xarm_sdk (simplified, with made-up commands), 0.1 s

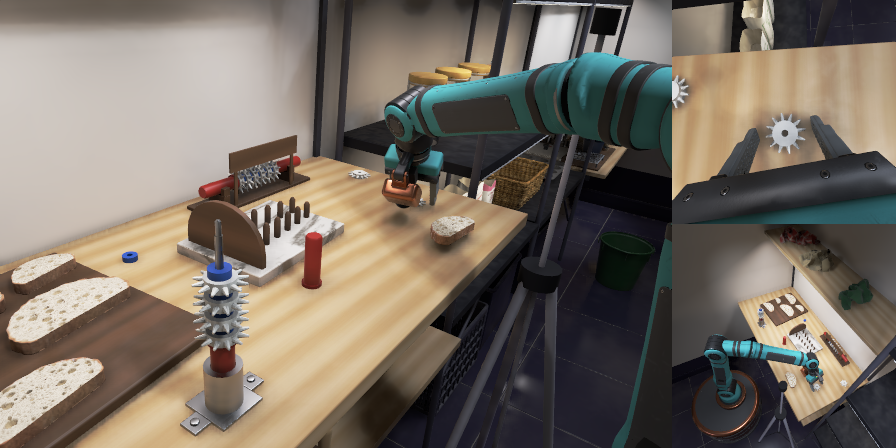R 528 -494 21, 0 -47 -88, -100 0 0, 72. Base. Camera 287 556 430, 34 -84 -42, -92 -40 6
arm.set_servo_cartesian([527.5, -494.3, 20.9, 180.0, -28.1, -89.7])
arm.set_gripper_position(553)
base.move(0.0, 0.0, 0.0)

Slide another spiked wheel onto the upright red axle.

arm.set_servo_cartesian([527.6, -494.0, 15.8, 180.0, -28.0, -89.8])
base.move(-0.2, 0.2, 0.0)
